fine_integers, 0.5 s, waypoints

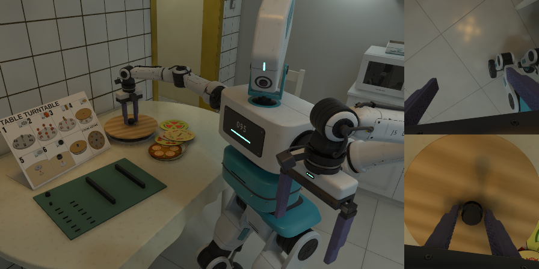R 242 -794 85, -1 0 -100, -97 -23 1, 49. L 270 385 342, 0 0 -100, 0 -100 0, 128. Base. Camera 717 690 820, -47 -75 -47, -86 51 5
24174,-79358,8460,24589,-19517,-83,4869,26985,38531,34246,31401,14,7,12800,0,0,0

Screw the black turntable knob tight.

24186,-79410,8483,24532,-19581,-75,2369,26985,38538,34243,31402,11,6,12800,-5,0,-3
